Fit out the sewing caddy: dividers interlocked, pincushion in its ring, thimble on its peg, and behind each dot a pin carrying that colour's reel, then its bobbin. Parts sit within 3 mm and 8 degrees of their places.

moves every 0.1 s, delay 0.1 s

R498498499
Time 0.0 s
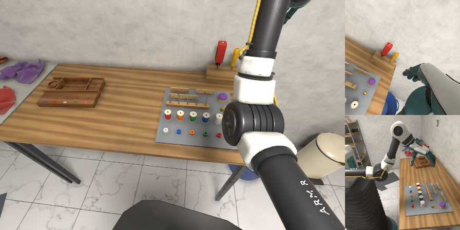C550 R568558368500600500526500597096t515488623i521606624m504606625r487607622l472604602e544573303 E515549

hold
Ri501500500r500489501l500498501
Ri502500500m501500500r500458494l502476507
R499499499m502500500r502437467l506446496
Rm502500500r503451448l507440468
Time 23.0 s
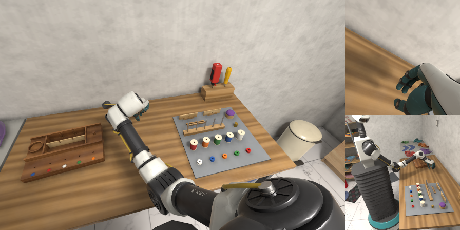C544 R465643394500599510497490599017t515531625i523562625m506563625r490540566l479539560e503620298 E463543

hold
hold
hold
hold
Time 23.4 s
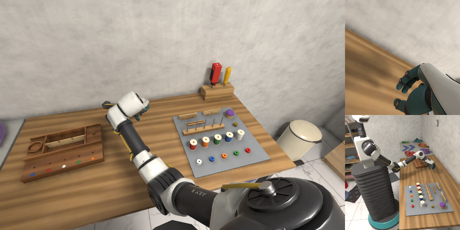C544 R465643394500599510497490599017t515531625i523562625m506563625r490540566l479539560e503620298 E463543

R511497502500499500500
R523497505
R536498508499498500500
R543500510499497500500
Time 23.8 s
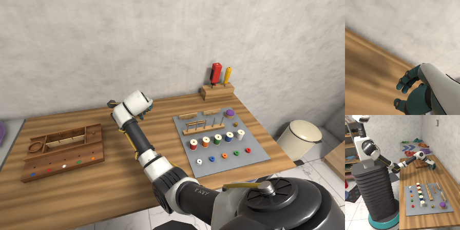C544 R471643396500600510496490599017t515531625i523562625m506563625r490540566l479539560e506621299 E463543

R549499513499496500500
R551500513498496500500
R552500513498497500500
R552501513499497500500
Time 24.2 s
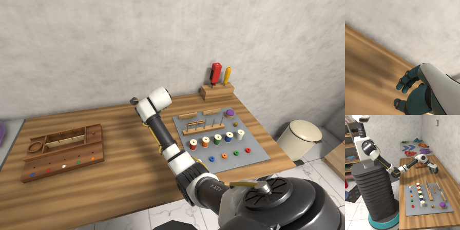C544 R491644401500600507491493599017t515531625i523562625m506563625r490540566l479539560e523624304 E463543

R551501513499496500500
R551500513499496500500
R552500513498497500500
R552501513498497500500
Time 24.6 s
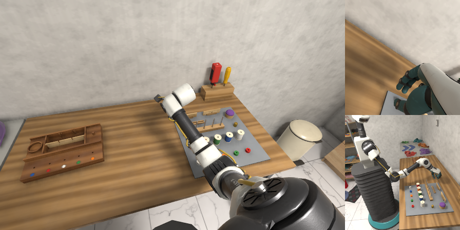C544 R512645407499600506486494599017t515531625i523562625m506563625r490540566l479539560e544622309 E463543

R552501513499497500500
R552501513499497500500
R551501513499496499500
R552501513499496499500
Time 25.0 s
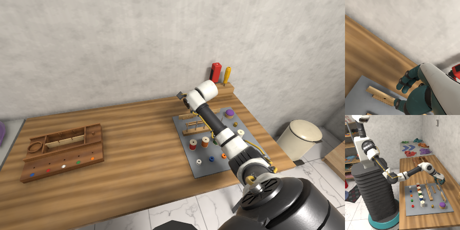C544 R533647413499600503481497598017t515531625i523562625m506563625r490540566l479539560e563614312 E463543

R552501513499497500500
R552501512499497500500
R547501511499497500500
R540501510499497500500
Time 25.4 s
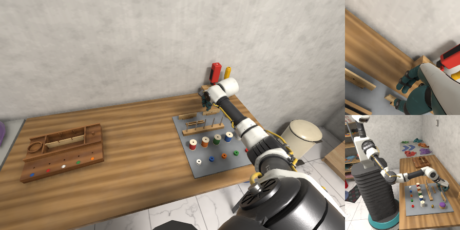C544 R554648419500600501476499597017t515531625i523562625m506563625r490540566l479539560e575604315 E463543

R531501508
R521501505500499499500
R511500501
hold
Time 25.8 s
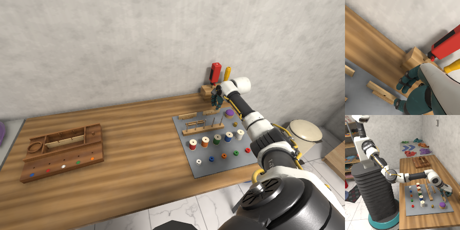C544 R566649422500600500474500597017t515531625i523562625m506563625r490540566l479539560e577599318 E463543

R500498498500500500500
hold
hold
R499506498
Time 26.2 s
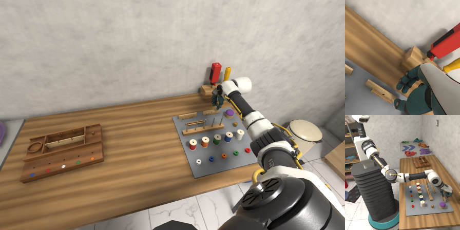C544 R566649422500600500474500596017t515531625i523562625m506563625r490540566l479539560e577599318 E463543

R499513498
R499515498500499500500
R500511498
R500506498
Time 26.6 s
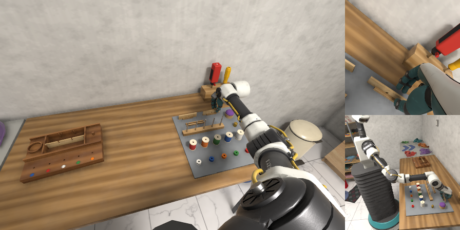C544 R566654422500600500473500596017t515531625i523562625m506563625r490540566l479539560e574600319 E463543

hold
hold
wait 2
Rt500507500i500495500m500495500
hold
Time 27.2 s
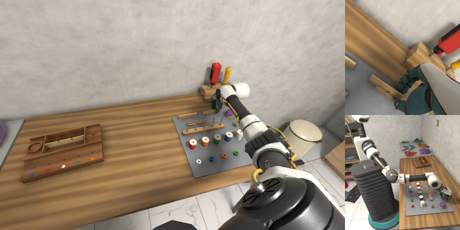C544 R566656422500600500473500596016t515531625i524562625m506563625r490540566l479539560e574601319 E463543

Rt500507500i500495500m500495500
Rt500506500i500494500m500495500
Rt500506500i500495500m500495500
Rt500502499i500494500m500494500
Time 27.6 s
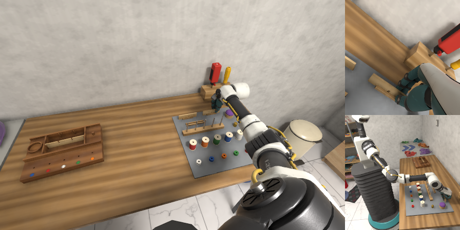C544 R566656422500600500473500596002t515539625i524556626m506556626r490540566l479539560e574601319 E463543

Rt501506498i499497499m500498499
Rt501512495i499495497m499497497r500500498l500500498
Rt502518493i498494496m499495496r500500497
Ri498493496r500500497l501500497
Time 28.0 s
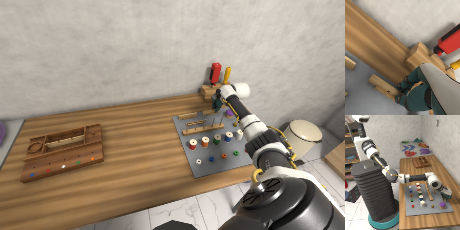C544 R566656422500600500473500596000t515540625i524554626m506555625r490540565l479539559e574601319 E463543

Rm500494497r500500497
Rt502515495i498491497m500493497r500500497l501501497
Rr500500497
hold
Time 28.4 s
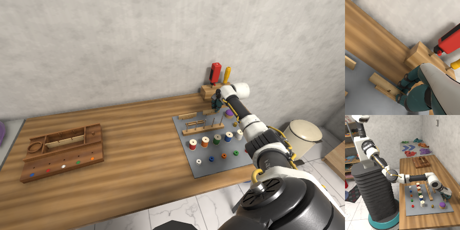C544 R566656422500600500473500596000t515541625i524555626m507555625r490540561l479540555e574601319 E463543

Rr500501497l500500498
hold
R499494499
R499487499r499501498l500501498
R498477498
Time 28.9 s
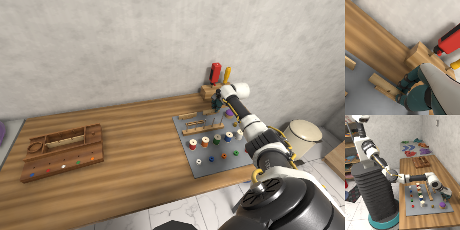C544 R566656422500600500473500596000t515540625i524554626m507555625r491541558l479540553e574601319 E463543

R495468496
R485465491r500502499l500501499
R472467486
R460473481
